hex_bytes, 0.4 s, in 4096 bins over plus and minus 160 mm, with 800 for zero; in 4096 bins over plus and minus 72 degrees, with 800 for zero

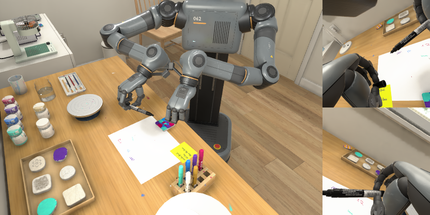R -138 570 688, -12 96 -25, -85 -23 -47, 0, tips 15 33 107, 25 55 108, 6 44 65, -12 42 110. L 35 585 638, 0 100 1, 49 -1 87, 0, tips 16 -35 106, 25 -56 109, 6 -43 85, -14 -43 56. Camera 708, -2 64 77, 100 3 0

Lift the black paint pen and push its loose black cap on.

87771E8786A38EB76AFFA8008008008008008008008008008008008007BE7B684479B7F0685FFF800800800800800800800805812800800800
